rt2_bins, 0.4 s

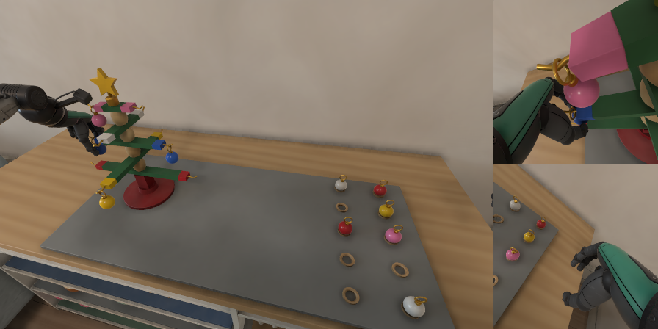R 519 -359 185, 0 1 -100, 100 0 0, 48, tips 15 15 124, 24 78 126, 6 78 125, -10 40 66, -22 39 59. L 585 590 169, 4 -8 -100, -92 -40 0, 31, tips 16 -21 124, 24 -67 126, 7 -66 126, -10 -43 57, -22 -42 52. Base. Head 14 30. Camera 154 22 524, 76 21 -62, 24 -97 -4

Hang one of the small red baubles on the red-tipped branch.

0 128 128 128 128 128 128 127 128 128 128 128 128 128 128 128 128 128 128 128 128 128 128 126 144 163 134 114 124 124 128 132 128 128 119 128 128 119 128 128 129 132 127 129 130 128 128 128 128 128
